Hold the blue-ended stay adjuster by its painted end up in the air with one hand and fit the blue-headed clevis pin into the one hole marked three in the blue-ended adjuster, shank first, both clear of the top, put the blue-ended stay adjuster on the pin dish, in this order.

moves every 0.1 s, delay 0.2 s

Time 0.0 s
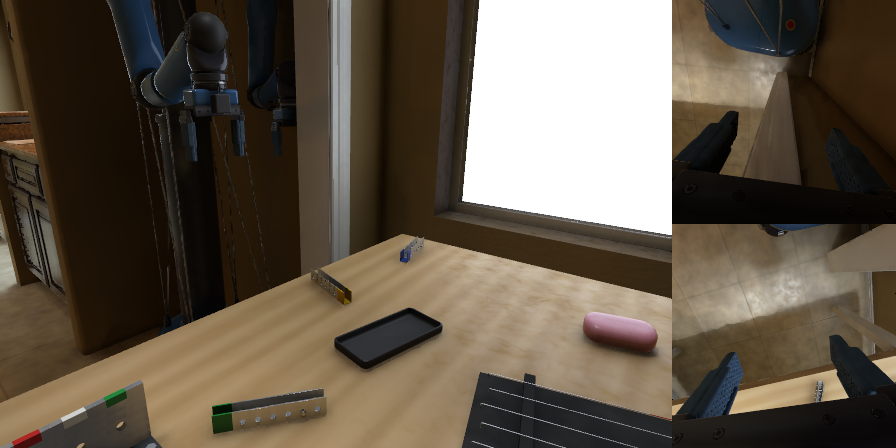C517 R435531469500600500573500568094e384496526 L463542575500600500573500568094e430498646

hold
B500498500
B500492500
B499484500
B499476500
B498468500
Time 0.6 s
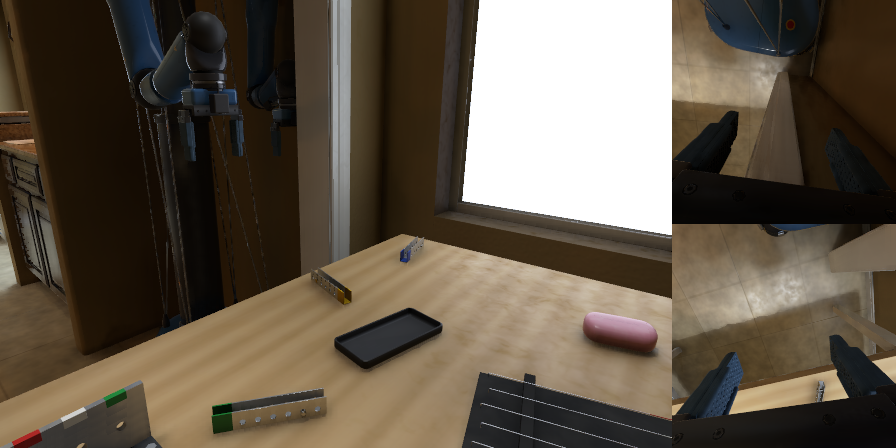C517 R434531468500600500573500568094e383496525 L462543574500600500573500568094e429498645

B498461500
B498456500
B498453500
B498449500
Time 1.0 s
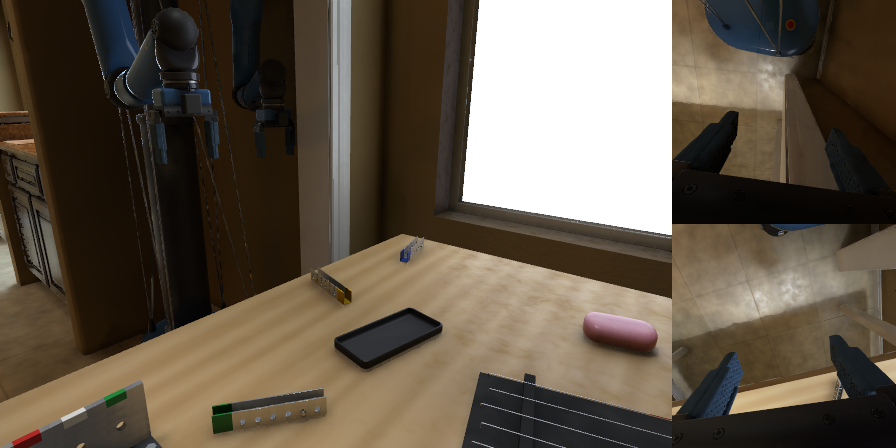C517 R422531458500600500573500568094e372496516 L450542564500600500573500568094e418498637

B498447500
B497445500
B497445500
B498446500
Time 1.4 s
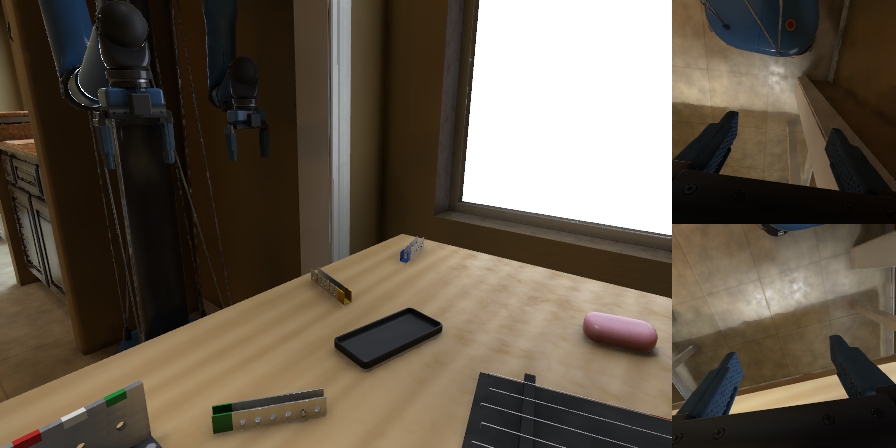C517 R404531443500600500573500568094e355496501 L433542549500600500573500568094e401498622

B498449500
B498453500
B498458500
B498463500
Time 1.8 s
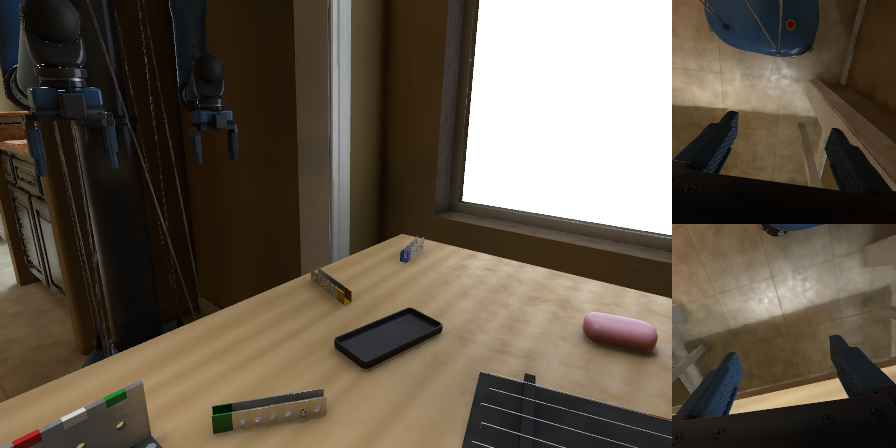C517 R388531429500600500573500568094e337496486 L416542535500600500573500568094e383498607

B498470500
B499477500
B500485500
B500493500
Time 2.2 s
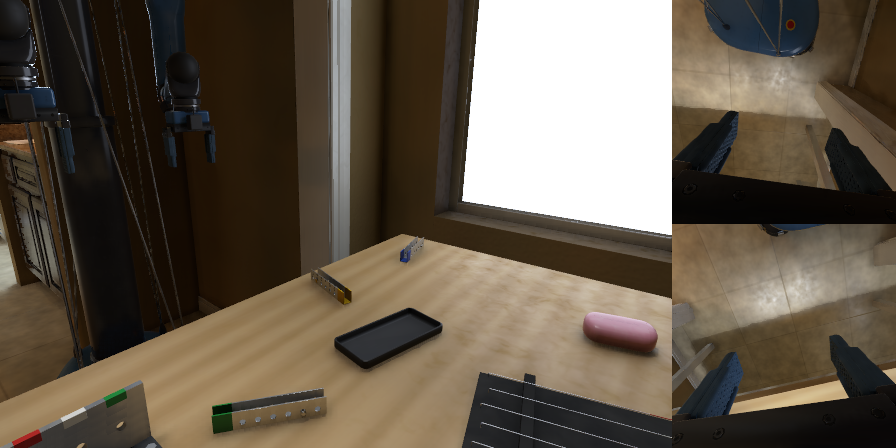C517 R374531417500600500573500568094e324496475 L402542524500600500573500568094e370498596

hold
B503500501
B507500501
B510500501
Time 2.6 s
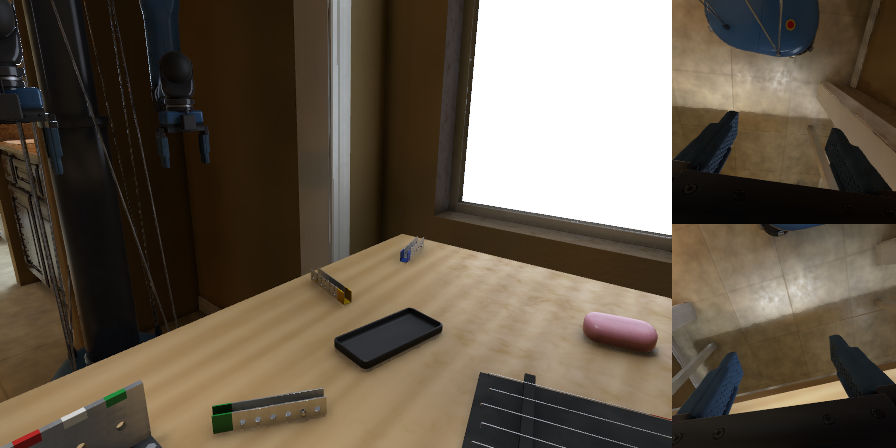C517 R372531415500600500573500568094e321496472 L400542522500600500573500568094e367498593

B512500502
B515499502
B518499503
B521500503
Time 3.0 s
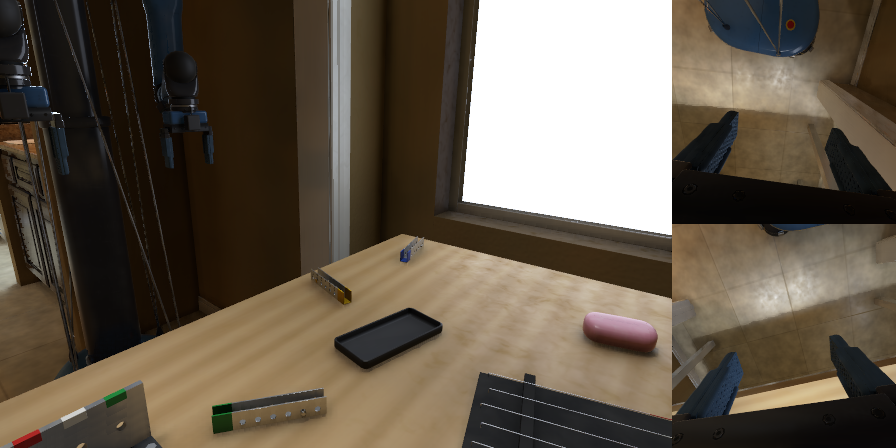C517 R376531413500600500573500569094e324496469 L404542519500600500573500569094e370498591

B524500503
B526500504
B528500505
L500500499 B530500504
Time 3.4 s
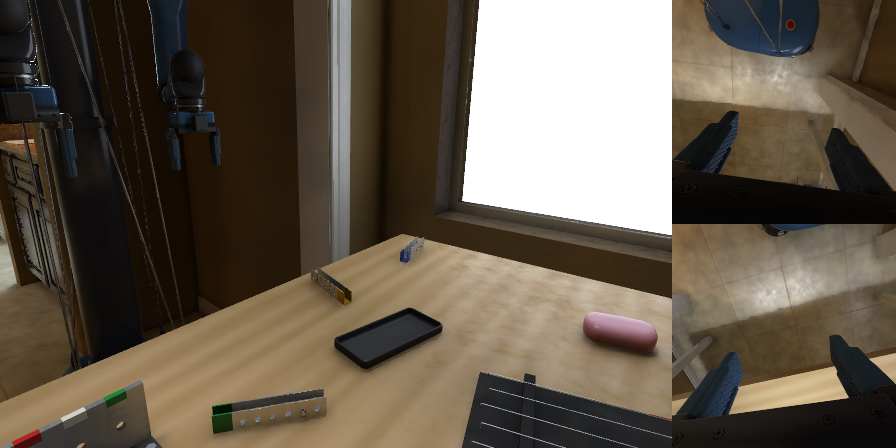C517 R384531406500600500572500569094e331496463 L411542513500600500572500569094e376498584

B532499504
B534499505
B536500506
B537500506
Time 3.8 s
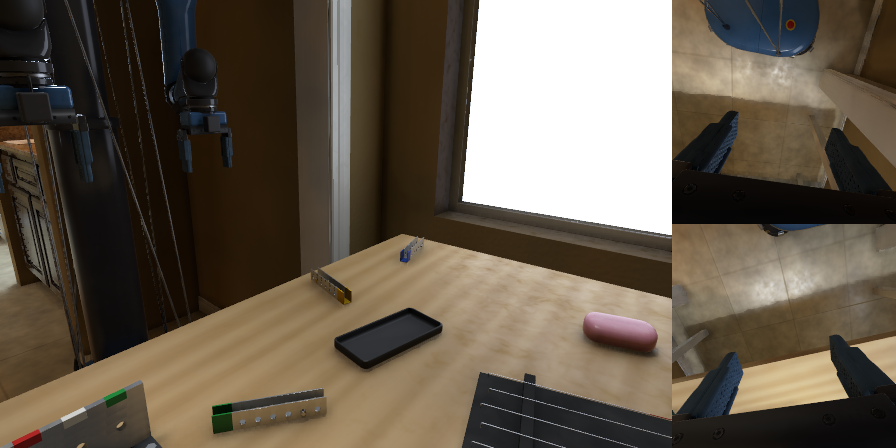C517 R395531396500600500571500570094e341496453 L421542503500600500571500570094e384498575

B539499505
B540499505
B540500506
B540500506
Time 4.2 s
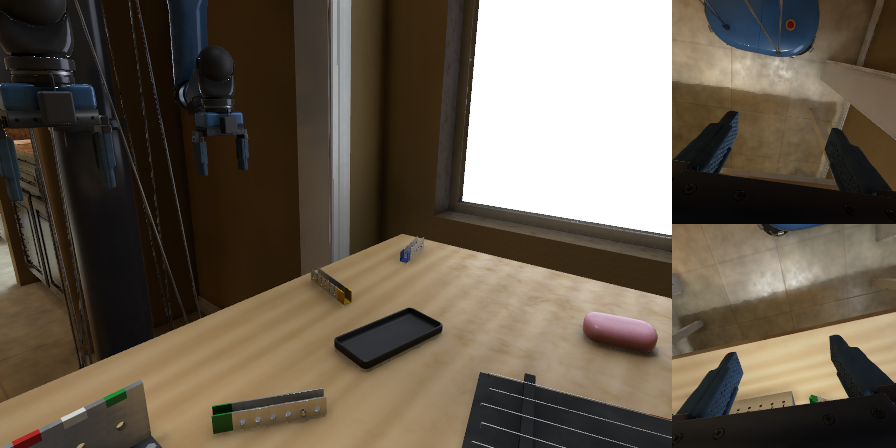C517 R410531385500600500570500572094e354496441 L433542493500600500570500572094e395498564

B541500506
B542499506
B541499506
B541500506
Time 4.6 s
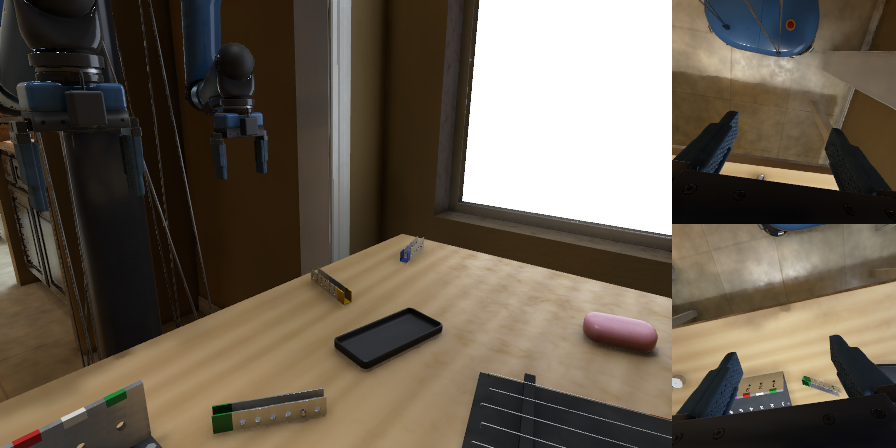C517 R425531374500600500568500573094e368496428 L446542481500600500568500573094e407498552

B540500506
B540499506
B538499506
B537500506
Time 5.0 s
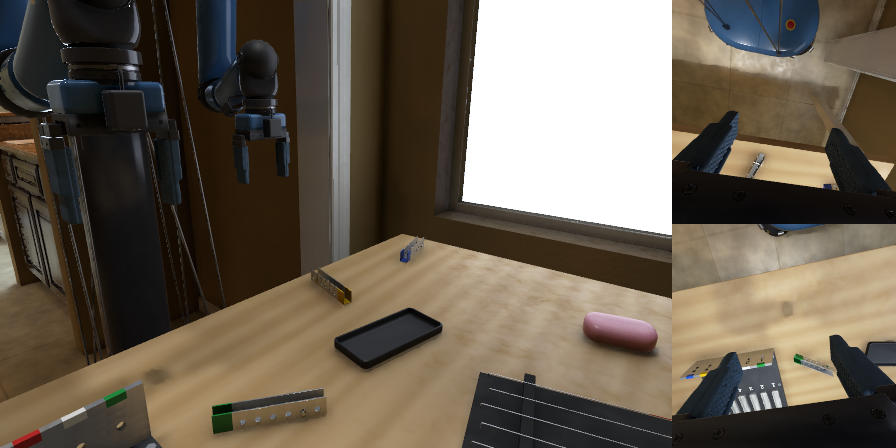C517 R441531362500600500567500574094e383496416 L460542470500600500567500574094e419498540

B536500505
B535500505
B532500505
B530500504
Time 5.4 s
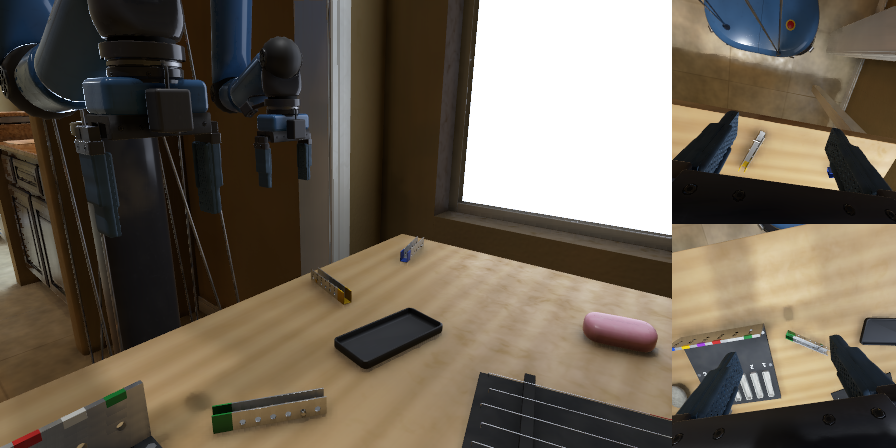C517 R455531352500600500566500575094e397496404 L472542460500600500566500575094e431498529

B528499504
B526499504
B524500504
B521500503
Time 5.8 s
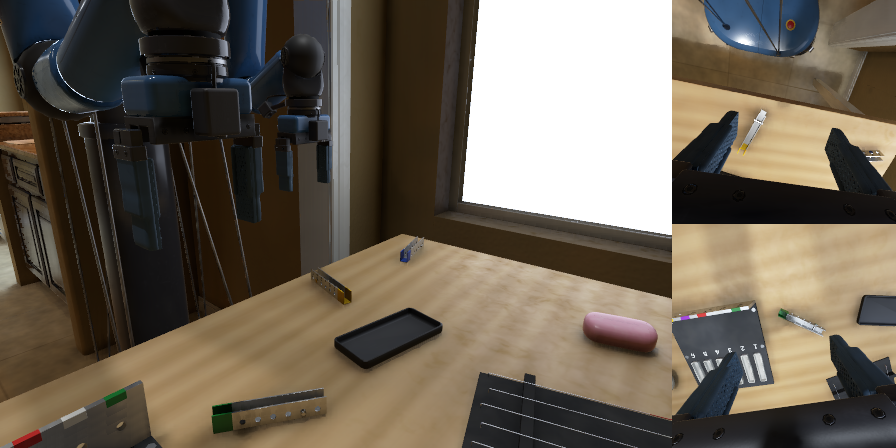C517 R467531344500600500565500576094e408496395 L482543453500600500565500576094e440498521

B518500502
B515500502
B513500502
B510500502
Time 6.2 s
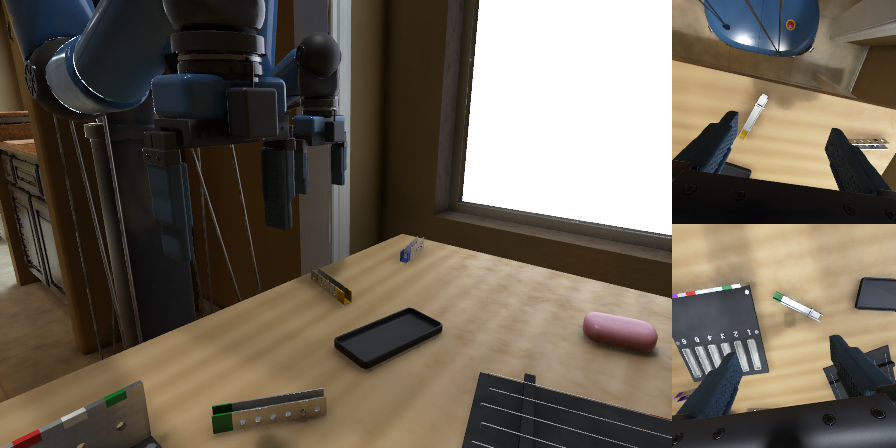C517 R474531338500600500564500577094e416496389 L489543447500600500564500577094e447498515

B507500501
hold
hold
hold
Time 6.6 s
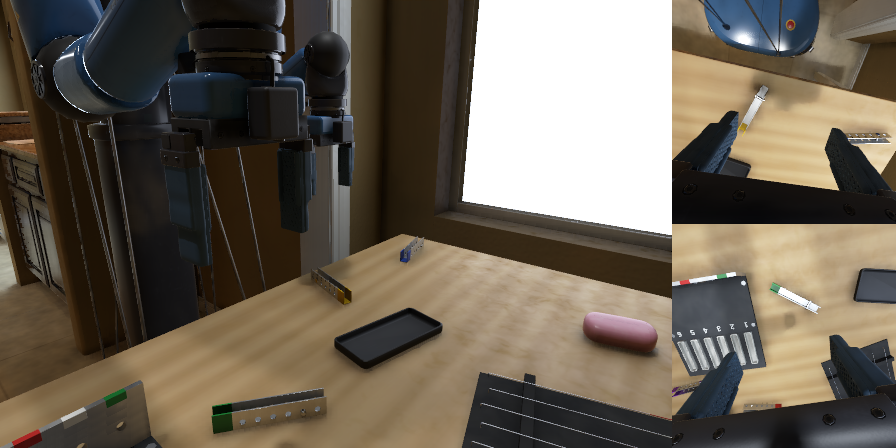C517 R478531336500600500564500577094e420496386 L493543445500600500564500577094e450498512

hold
hold
hold
hold
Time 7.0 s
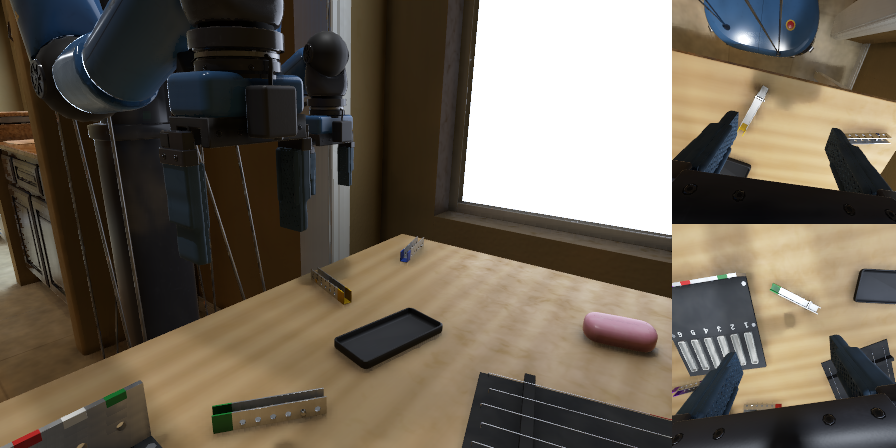C517 R478531337500600500564500577094e420496386 L492542446500600500564500577094e450498512

R502501506502500498460 L503501501500502500460
R504501514504500496460 L506503504500506500460
R507502526508500493460 L511505507500511500460
R510504536512500491460 L516507510500514500460
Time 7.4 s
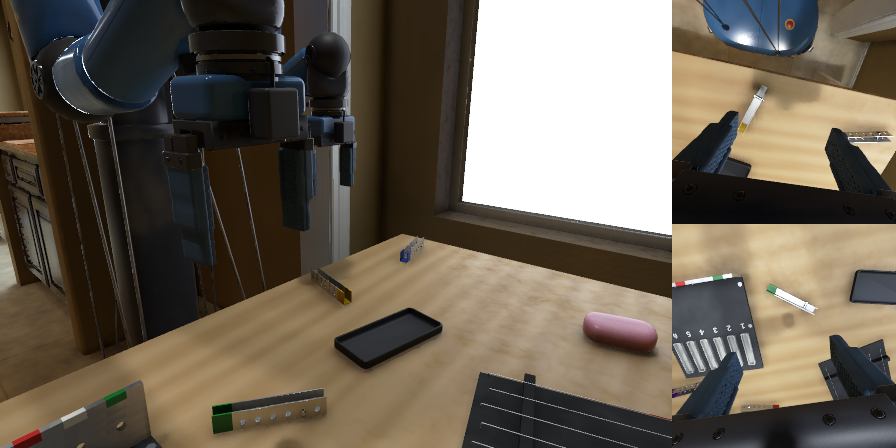C517 R478531338502600502564497577094e419496386 L493543446500600500566500575094e450498512

R513505542513500489460 L520509511500517500472
R514505544514500488460 L521509511500518500500
R514504545515500488467 L521509511500518499500
R514504545515500487500 L521510512500519499500
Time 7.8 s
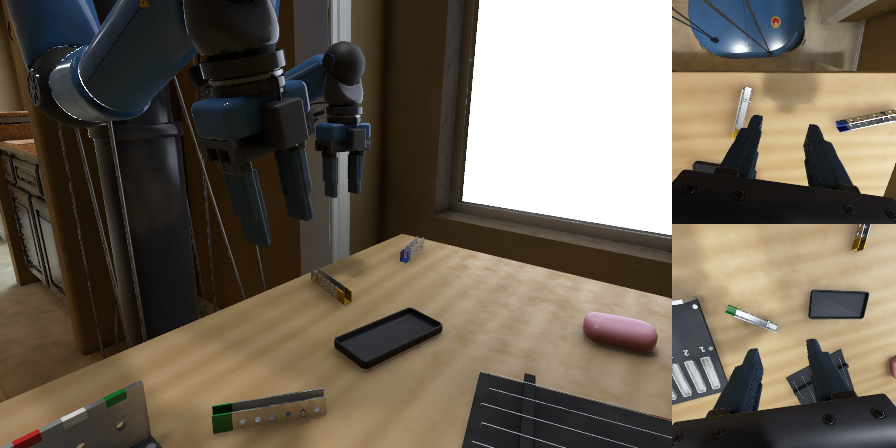C517 R483533355516597519562475575041e415498391 L501546450499600500581501558046e447499509

R513504545515500487500 L521510512500519499500
R513503544515500488500 L521509511500518499500
R513503542514500488500 L521509511501518500500
R511503539513500489500 L521509512501519500500
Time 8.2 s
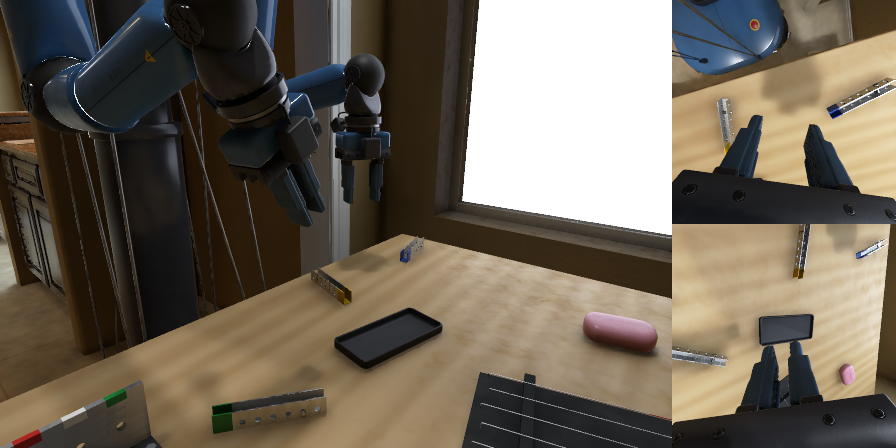C517 R489535374533586540555448566015e408501397 L510551455500600499594500533046e446499504

R508502529510500492500 L521509512500519499500
R505501517506500494500 L521509512500518499500
R502500508503500497500 L521509511500518500500
L521509511500519500500
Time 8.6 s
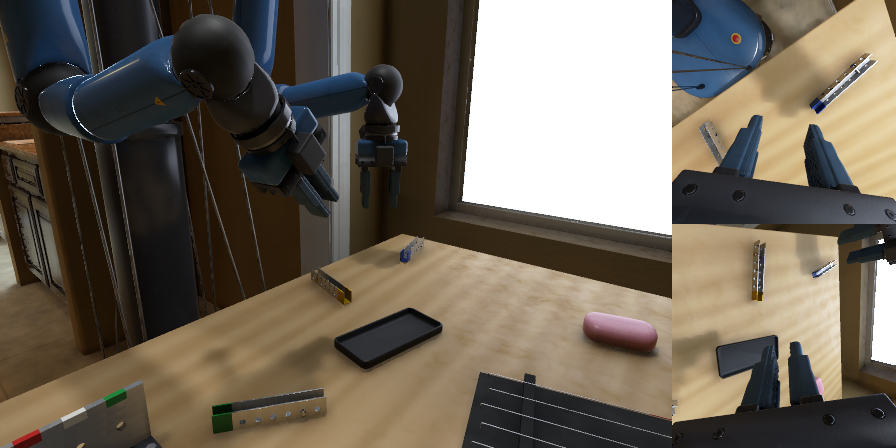C517 R493536389544573553546431556015e402502403 L519555461500600500600500505046e448500499

L521509511500519499500
L521510512501518499500
L520509511501517499500
L518508510500516500500
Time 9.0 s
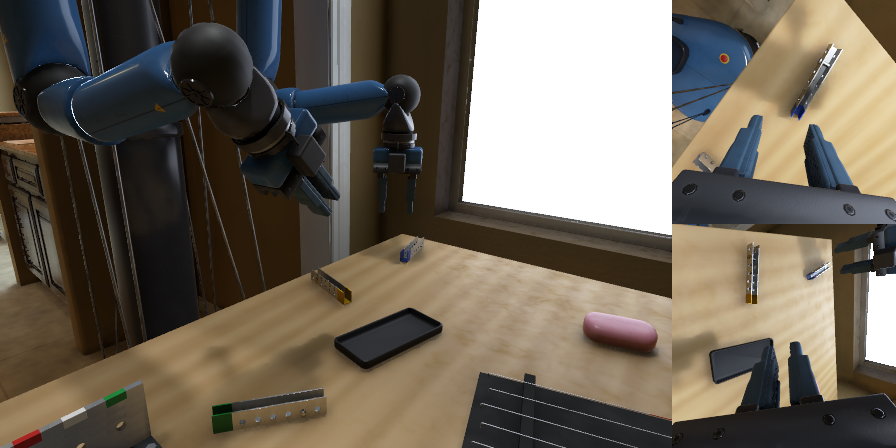C517 R493536390545571554545430555015e401502403 L529559466500600499597500476046e453501494

L513505508500512500500
L508503505500507500500
L504501502500503499500
hold
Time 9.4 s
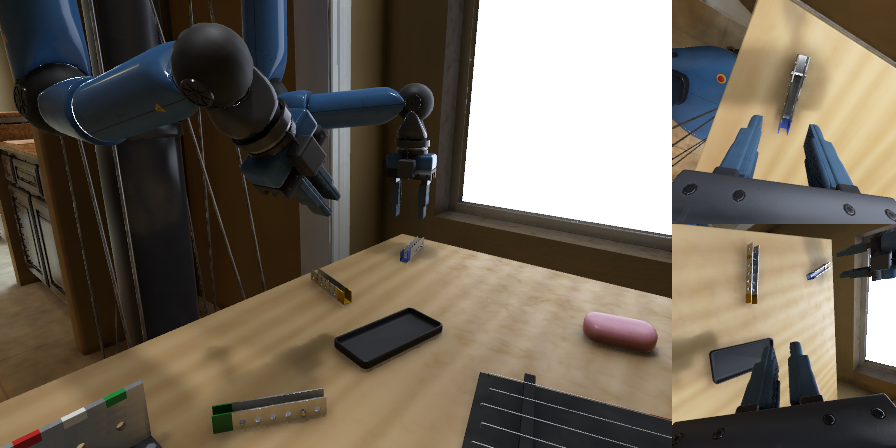C517 R493536390545571554545430555015e401502403 L536563470499600500590500457046e458502492

hold
hold
L498511494500501500482
L496522488
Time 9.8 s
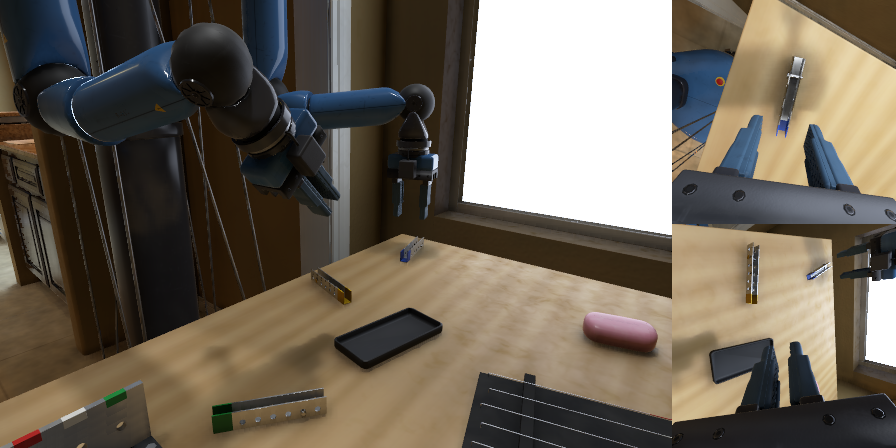C517 R493536390545571554545429555015e401502403 L536563470500600500589500455046e459502492

L495528484500501500500
L495531483500501500500
L495528487500501500500
L496522492
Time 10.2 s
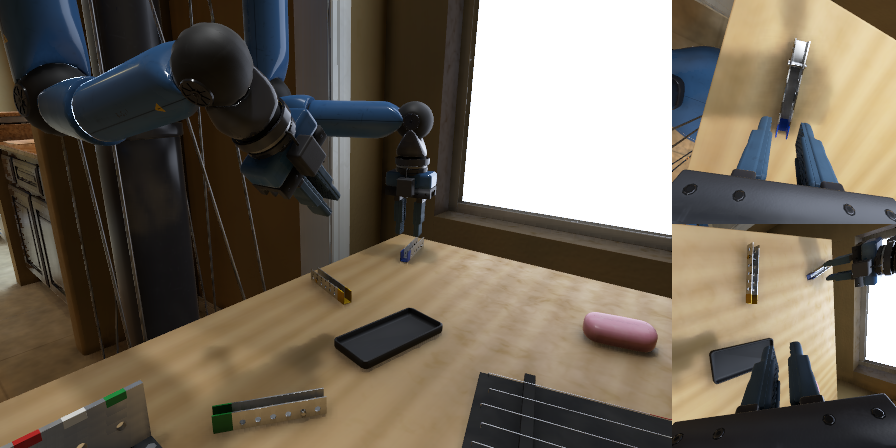C517 R493536390545571554545430555015e401502403 L534573465500600500589500454028e460502492

L497516494
L497512496
L498507498
hold
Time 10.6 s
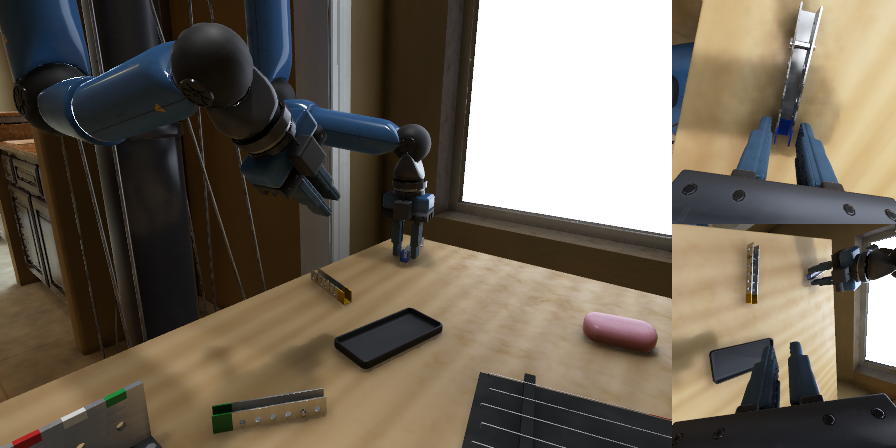C517 R493536390545571554545430555015e401502403 L533582461500600500588500453028e462502491

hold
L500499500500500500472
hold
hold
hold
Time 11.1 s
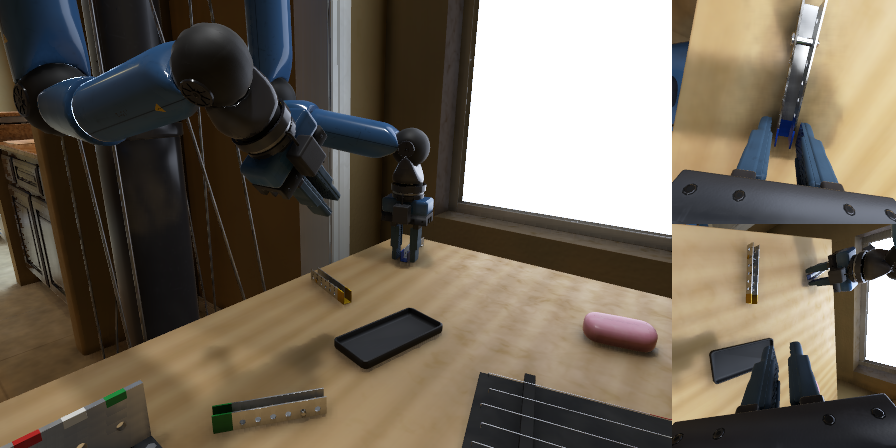C517 R493536390545571554545430555015e401502403 L533583461500600500588500453028e462502491

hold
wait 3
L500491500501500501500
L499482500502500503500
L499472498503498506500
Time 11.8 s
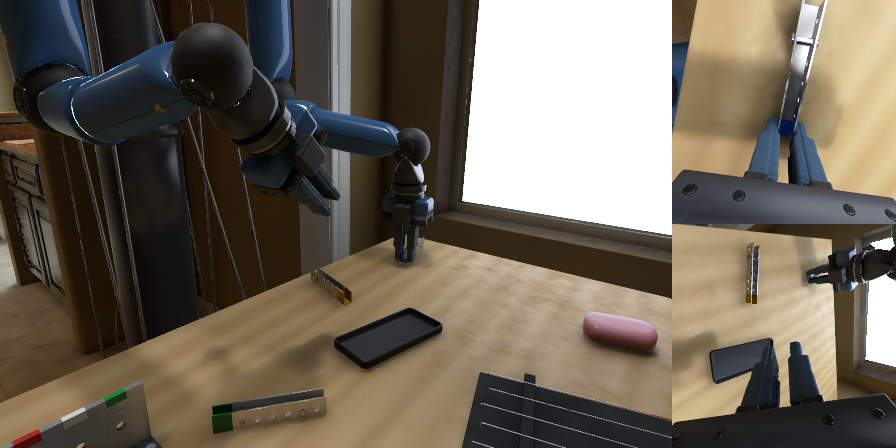C517 R493536390545571554545430555015e401502403 L533583461500600500588500453016e462502491

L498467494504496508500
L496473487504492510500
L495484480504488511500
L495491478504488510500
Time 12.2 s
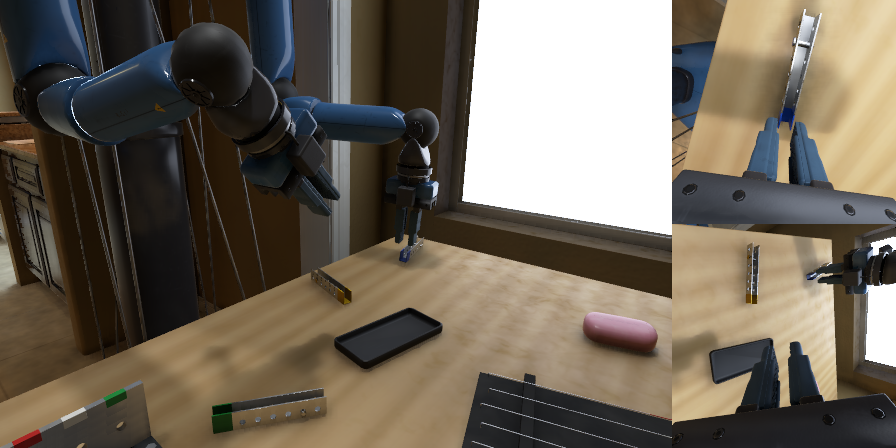C517 R493536390545571554545430555015e401502403 L532574460494600503589507455017e465502490

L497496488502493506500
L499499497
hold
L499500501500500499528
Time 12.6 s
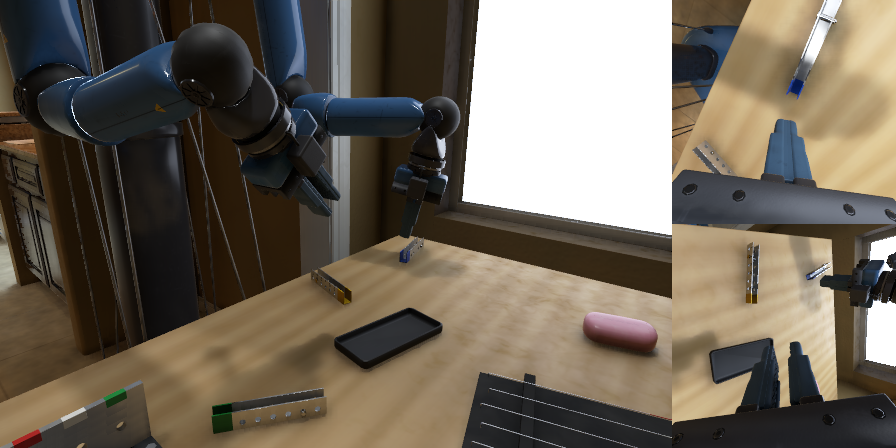C517 R493536390545571554545430555015e401502403 L530568452479598507593522471000e473502486

L501502505499503497500
L503505508497506494500
L504508512496509491500
L504510516495511488500
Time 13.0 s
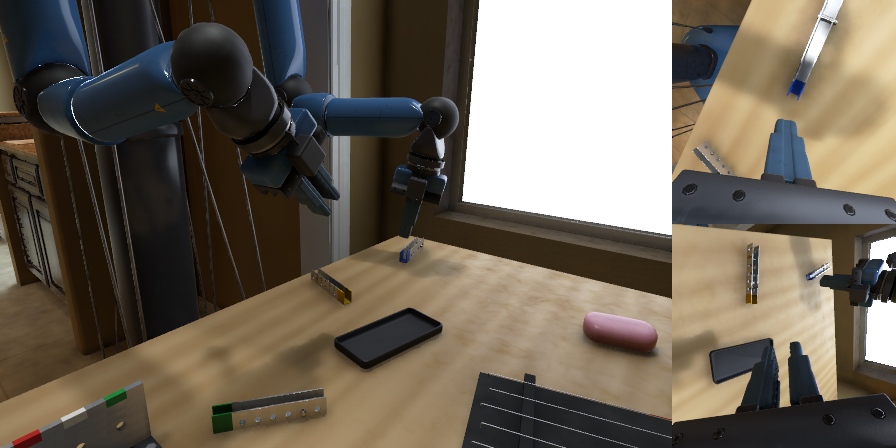C517 R493536390545571554545430555015e401502403 L530568453481598506593520469000e472502486

L503509514495509489500
L502506510497507492500
L502503505499504496500
hold
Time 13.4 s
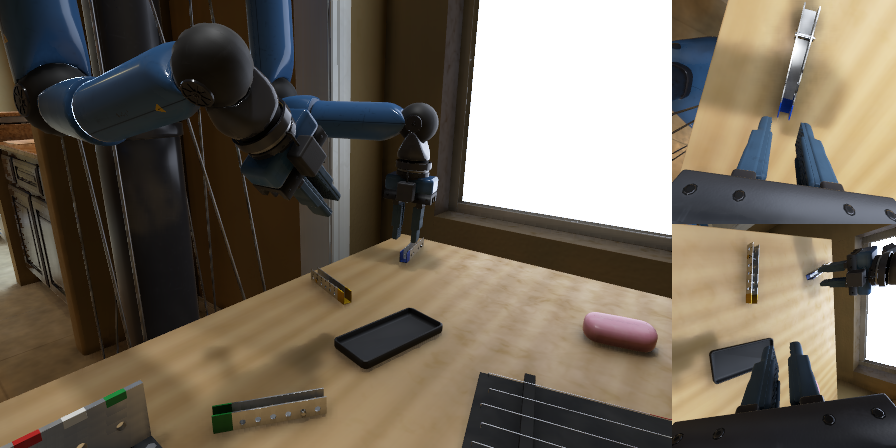C517 R493536390545571554545429555015e401502403 L532572459496600501589504455028e462502491

L501500500500500499500
hold
hold
L499506500
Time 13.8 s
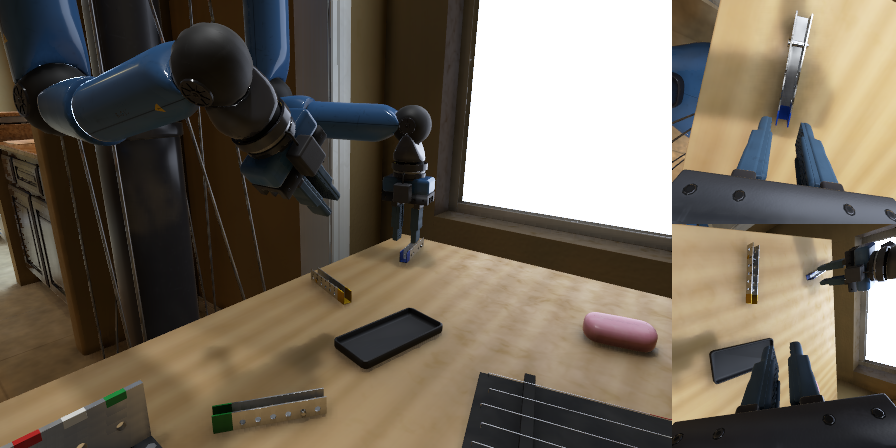C517 R493536390545571554545430555015e401502403 L533573460500600500588500452028e460502492

L498514501
L499519501
L500520500
L500516499
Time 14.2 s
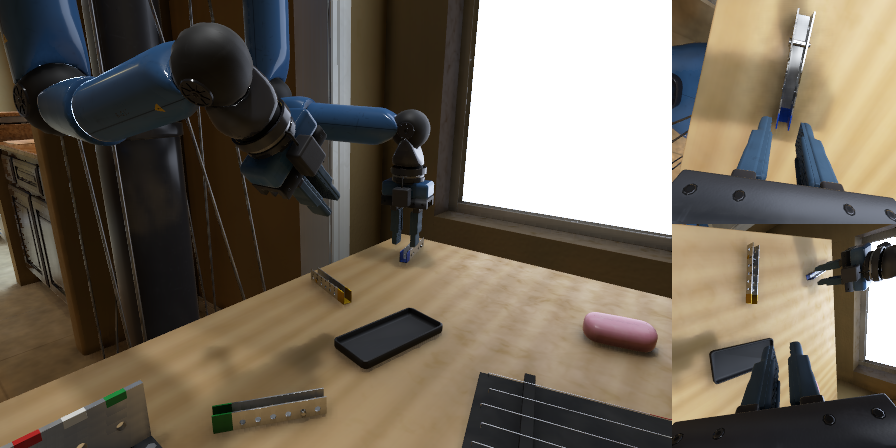C517 R493536390545571554545430555015e401502403 L532576460500600500588500452028e460502492

L500511500
L500505500
hold
L499500500
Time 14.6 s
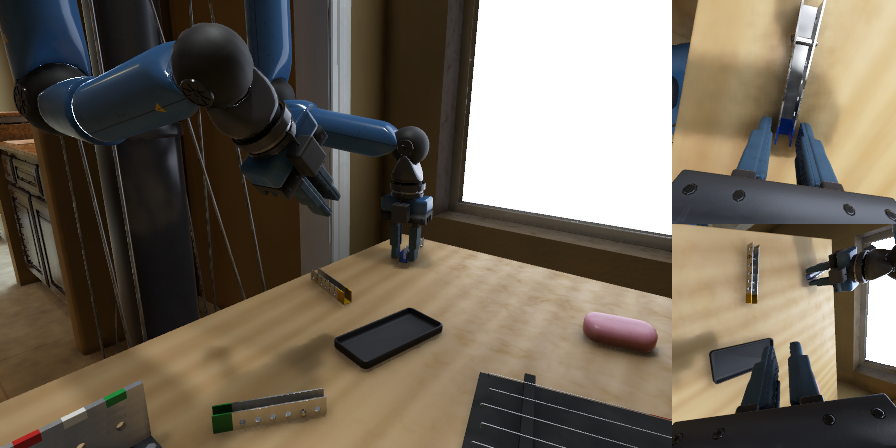C517 R493536390545571554545430555015e401502403 L532583460500600500588500452028e462502491

hold
L500500500500500500472
hold
hold
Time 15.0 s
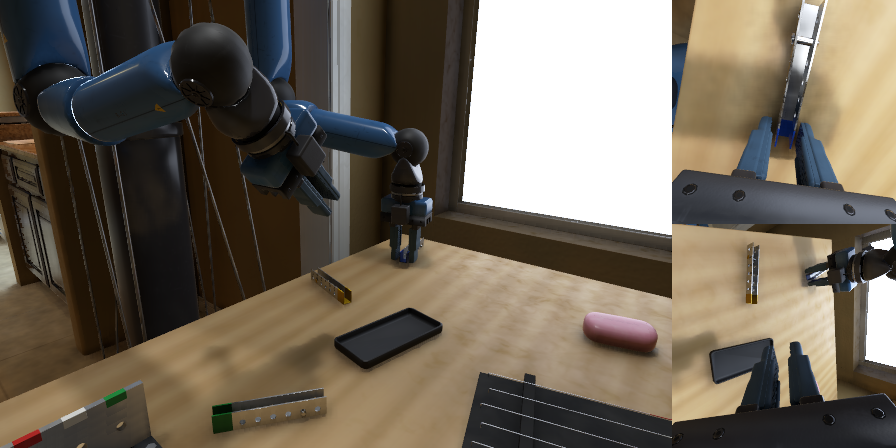C517 R493536390545571554545430555015e401502403 L532584460500600500588500452028e462502491

hold
hold
hold
hold
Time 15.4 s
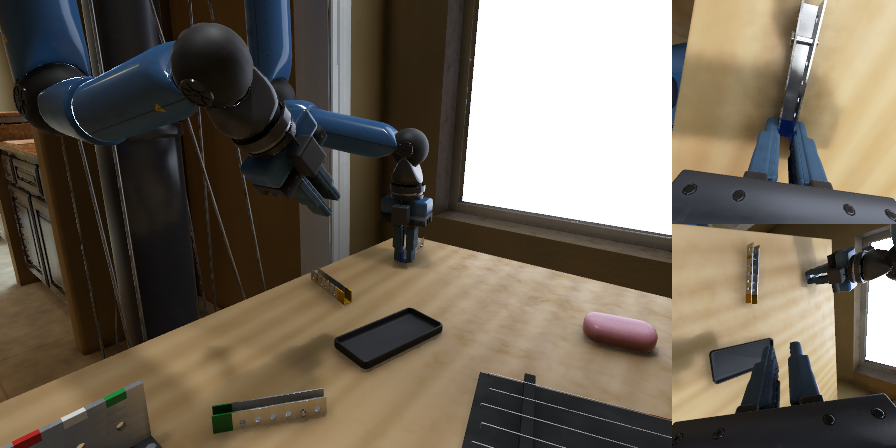C517 R493536390545571554545430555015e401502403 L532584460500600500588500452016e462502491

hold
L500491501501500502500
L499480500501500504500
L499471497503498506500
L498466494505496508500
L496473487505492510500
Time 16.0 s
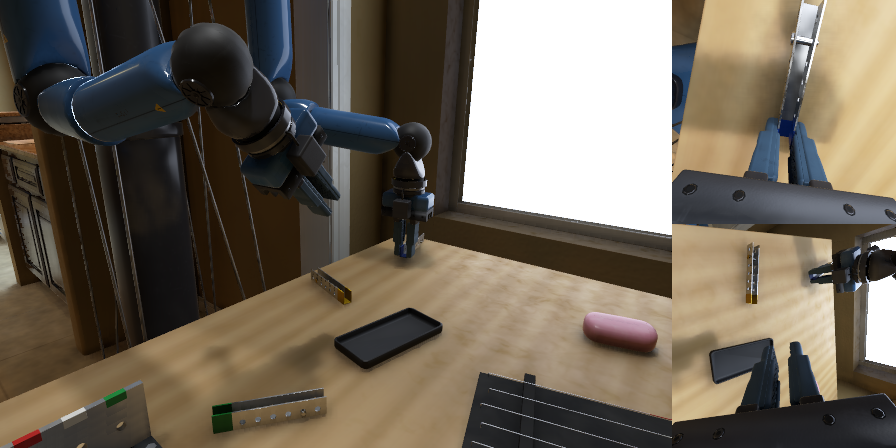C517 R493536390545571554545430555015e401502403 L532581460498600501588502452016e462502491

L495485480505488511500
L495491475504485510500
L494493473503484510500
L494493472502484510500
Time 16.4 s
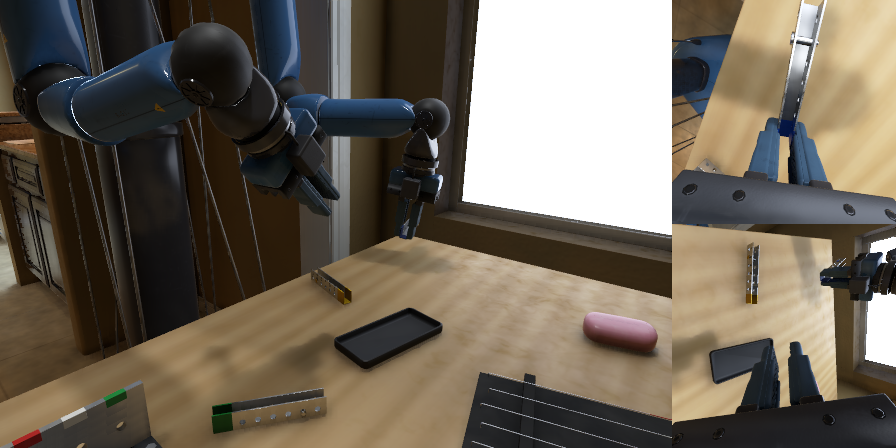C517 R493536390545571554545430555015e401502403 L530568455483598507591518464016e470502487

L494492472501484509500
L494492471501483509500
L494492471501483509500
L494492471500483508500
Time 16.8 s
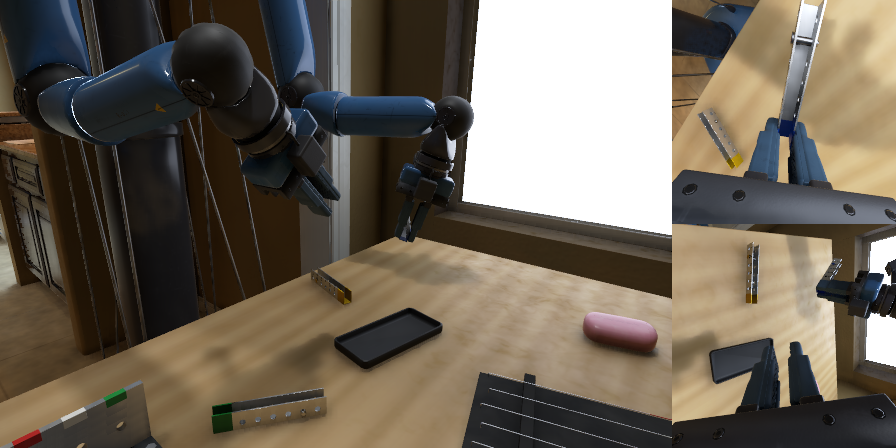C517 R493536390545571554545430555015e401502403 L528566444469595505594531485016e479500481

L494492470499483508500
L495492469498483508500
L496492469498483508500
L495492470498483508500
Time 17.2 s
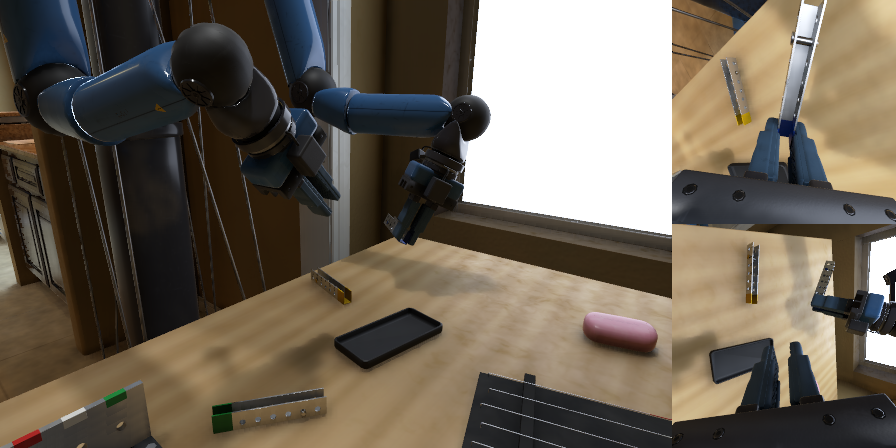C517 R493536390545571554545430555015e401502403 L525562429456589494589545513016e485498476

L495492469497483507500
R502502502 L495492469496482507500
R504505506 L496492469496482507500
R508510510 L497492468496483506500
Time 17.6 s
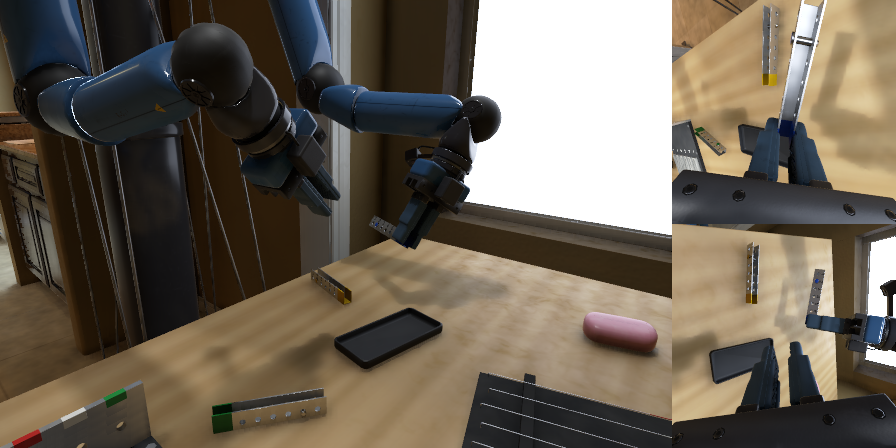C517 R493536390545571554545430555015e401502403 L523559415449583478577555533016e489497473

R512514514 L497492468496483506500
R514516516 L497492469495483506500
R513515515 L497492471495483505500
R509511511 L498494478496487503500
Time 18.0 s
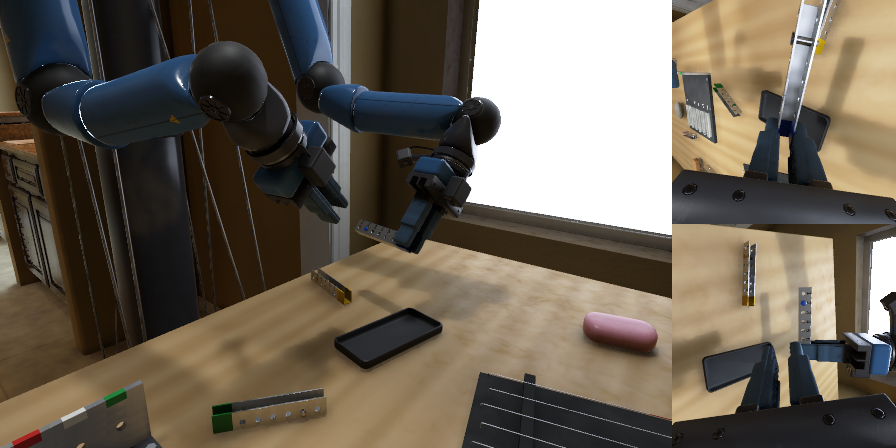C517 R496539393545571555545430555015e402502403 L522556403449577462562563546016e489497472

R505506507 L499496486497492502500
R502503503 L499497494498496501500
hold
L500500500
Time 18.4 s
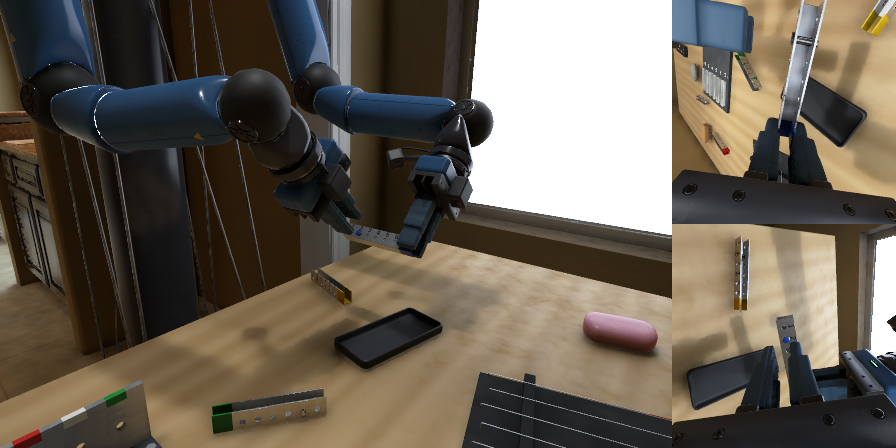C517 R501545400545571555545430555015e403502403 L521553391454571446546570554016e487497472

hold
hold
R502503503
R504507506
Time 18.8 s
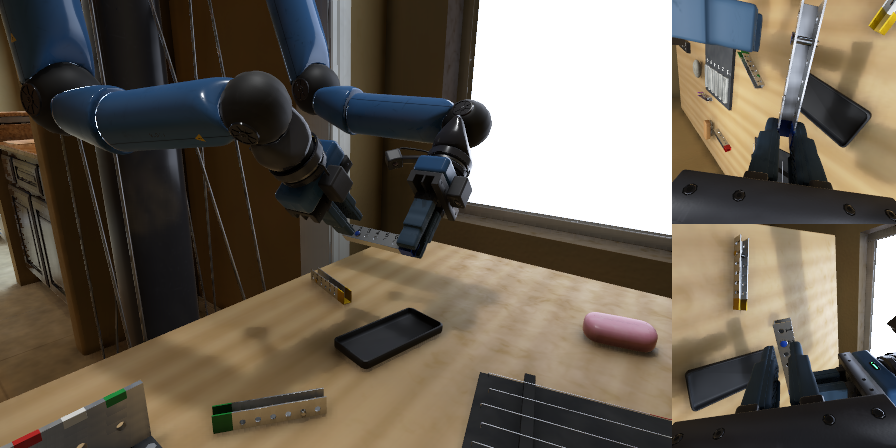C517 R501546400545571554545430555015e403502403 L521553390455571445545571554016e486497472

R505509507
R505508507499500499500
R504506505
R503504504
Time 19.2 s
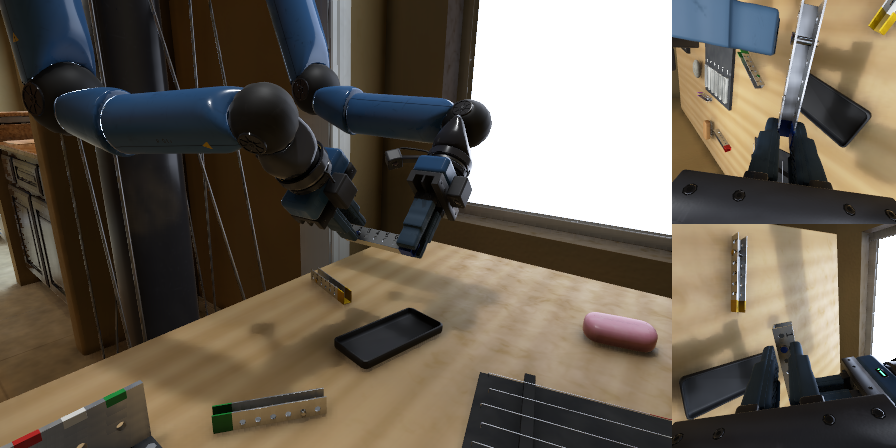C517 R503549402545571554545430555015e404502403 L521553390455571445545571554016e486497472

R502503503
R501502502
R501501501
hold
